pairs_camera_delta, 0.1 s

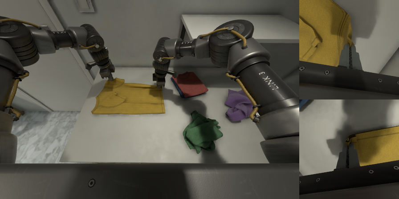R 63 -91 727, 0 46 89, 4 89 -46, 3. L -253 -137 712, -1 45 89, -4 -89 45, 3. Base. Head 0 54. Camera 574, 0 -58 -81

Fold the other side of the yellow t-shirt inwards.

R: position x=+1 y=+3 z=-10 rotation rx=+3.0 ry=-0.4 rz=+0.3 grip=-2 | L: position x=+1 y=+12 z=-27 rotation rx=+3.0 ry=+0.0 rz=+0.0 grip=-3 | base forward=+0 left=+0 turn_left=+0.0 | head pan=+0.0 tilt=-0.1
